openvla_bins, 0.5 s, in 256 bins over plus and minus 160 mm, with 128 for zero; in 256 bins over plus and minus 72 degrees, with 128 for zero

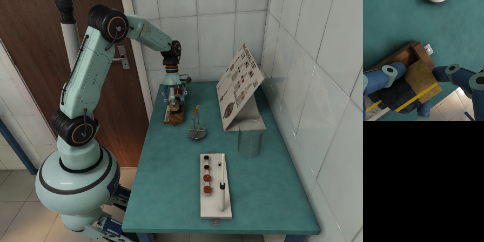R -35 -86 1139, 6 95 32, -90 18 -39, 44, tips 0 -34 146, 20 9 143, -30 17 146. Base. Camera 1545, -9 -79 -61

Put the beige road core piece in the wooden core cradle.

129 139 140 129 128 128 52 128 128 128 128 128 128 128 128 128 128 128 128
